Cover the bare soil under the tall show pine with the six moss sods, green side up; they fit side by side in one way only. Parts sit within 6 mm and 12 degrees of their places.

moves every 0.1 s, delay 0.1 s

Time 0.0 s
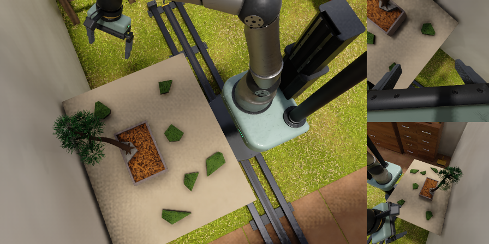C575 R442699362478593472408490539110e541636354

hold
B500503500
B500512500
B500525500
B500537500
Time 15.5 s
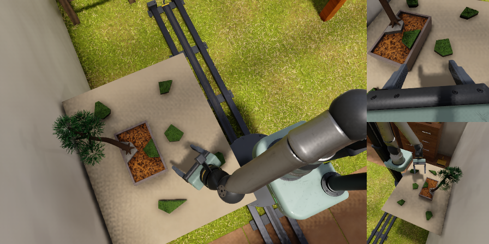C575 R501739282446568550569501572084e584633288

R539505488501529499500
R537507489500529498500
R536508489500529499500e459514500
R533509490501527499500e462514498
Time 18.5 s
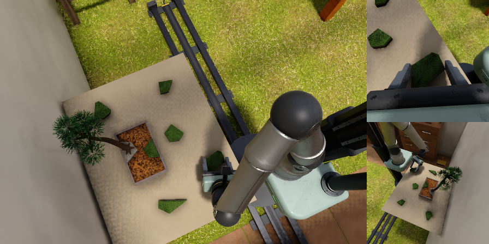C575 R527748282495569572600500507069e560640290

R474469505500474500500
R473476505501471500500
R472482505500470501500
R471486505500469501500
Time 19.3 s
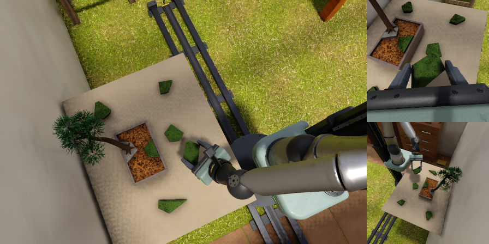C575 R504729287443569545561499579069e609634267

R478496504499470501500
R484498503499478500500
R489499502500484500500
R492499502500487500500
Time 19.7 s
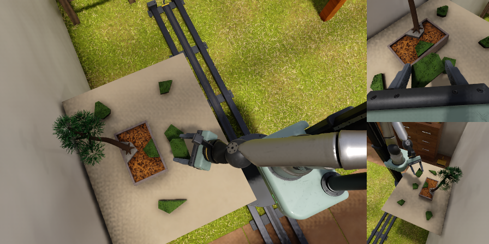C575 R494727289429569516523500597069e609633273

R494500502500490500500
R495500501499493500500e495499519
R496500501500495500500e496499519
R496500501500495500500e497500520
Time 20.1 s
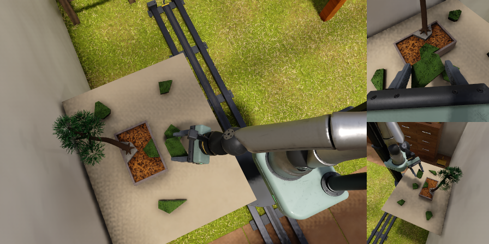C575 R491727289427568505507500600069e606632282

R496499501500494500500e498501521
R497499502500494500500e498501522
R497499502500494500500
R496499501500494500500
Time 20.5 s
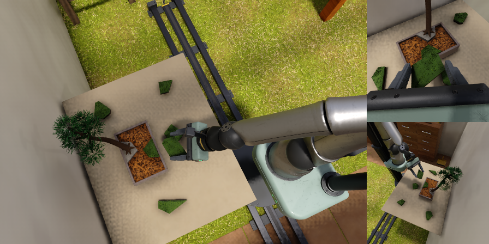C575 R490727290427568499498500600069e605632292

R496500501500494500500
R496500501500494500500
R496500501500493500500
R496500501499493500500
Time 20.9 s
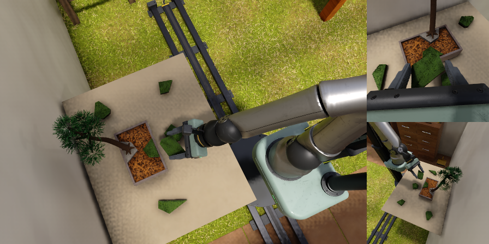C575 R488727290427568492489500599069e604634304

R496501501499493500500
R496501502500493500500
R495500502500493500500e496512531
R493499502500489500500e493524549
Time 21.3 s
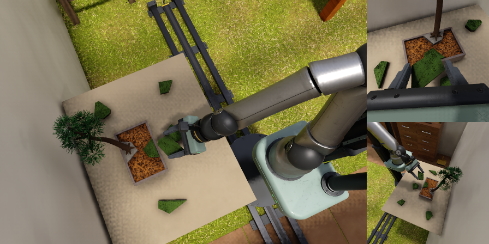C575 R486727291429568484478500598069e602639320

R490500502500483500500e488543575
R488502505500479500500e482558581
R487503504500475500500e476568574
R486503504500472500500e471573562
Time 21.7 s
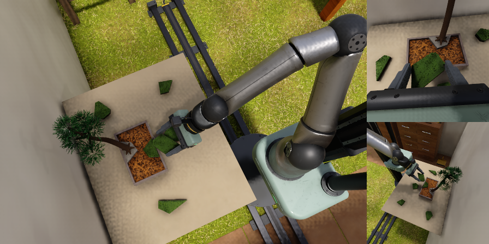C575 R482727292435568468456500590069e597656348

R485503505500469500500e463577550
R485504504500467500500e457575536
R485506505500467500500
R486507505500467500500
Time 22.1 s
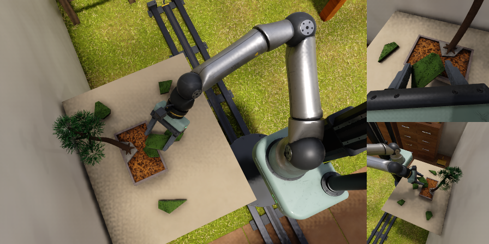C575 R476729294456568442420501560069e581689370

R487508505500467500500e451531494
R487508505500467500500e449518485
R487508505500467501500e448517480
R487511505500467501500e448510474
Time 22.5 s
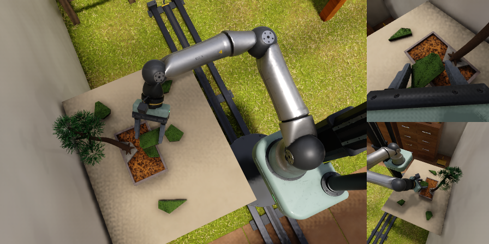C575 R470732296490568427401501514069e560706369

R488511504500471500500e454501471
R489510504501476500500e460499471
R491510504501482501500e470498476
R492509502501489501500e481497483
